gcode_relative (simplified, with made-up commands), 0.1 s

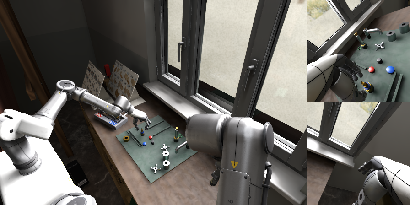R 454 -481 1224, 0 1 -100, 88 -48 0, 104, tips 9 -10 133, 25 112 135, 7 113 135, -11 113 131. L 648 174 852, 0 0 -100, -77 63 0, 35, tips 14 -25 134, 26 -76 136, 6 -76 135, -11 -44 71. Base. Camera 101 -566 1690, 55 61 -57, 71 -70 -5

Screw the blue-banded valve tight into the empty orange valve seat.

T2 G91 G1 X-0.4 Y-1.3 Z-7.1
